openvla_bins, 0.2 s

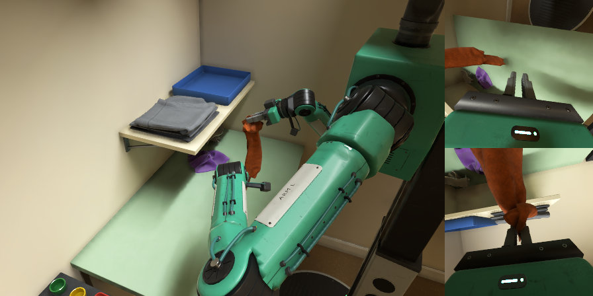R 106 -109 1087, -82 21 54, -37 52 -77, 9. L 60 170 966, 17 46 87, -33 86 -39, 13. Base. Camera 953, 2 -83 -56

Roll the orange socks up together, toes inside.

129 143 144 121 140 115 15 128 128 128 128 128 128 31 128 128 128
